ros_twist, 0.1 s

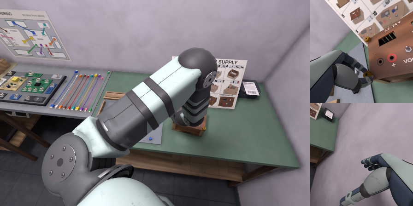R 332 -454 549, 0 0 -100, 100 0 0, 81, tips 13 -10 103, 18 89 104, 3 90 105, -11 90 102. L 473 255 104, 0 0 -100, -54 -84 0, 6, tips 14 -25 104, 14 -50 106, 5 -38 53, -8 -36 47. Base. Head 43 52. Camera 109 50 763, 45 42 -79, 69 -73 0

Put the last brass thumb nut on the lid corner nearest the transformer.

right_twist: {linear: {x: 0.000, y: 0.000, z: 0.000}, angular: {x: 0.00, y: 0.00, z: 0.00}}
right_gripper: {position: 0.081}
right_thumb: {thumb_x: 0.000, thumb_y: 0.000, thumb_z: 0.000}
right_index: {index_x: 0.000, index_y: 0.000, index_z: 0.000}
right_middle: {middle_x: 0.000, middle_y: 0.000, middle_z: 0.000}
right_ring: {ring_x: 0.000, ring_y: 0.000, ring_z: 0.000}
left_twist: {linear: {x: -0.007, y: 0.000, z: -0.002}, angular: {x: 0.04, y: 0.04, z: 0.00}}
left_gripper: {position: 0.000}
left_thumb: {thumb_x: 0.000, thumb_y: 0.000, thumb_z: 0.000}
left_index: {index_x: 0.000, index_y: 0.000, index_z: 0.000}
left_middle: {middle_x: 0.000, middle_y: 0.000, middle_z: 0.000}
left_ring: {ring_x: 0.000, ring_y: 0.000, ring_z: 0.000}
cmd_vel: {linear: {x: 0.000, y: 0.000}, angular: {z: 0.00}}
head: {pan: 0.00, tilt: 0.00}
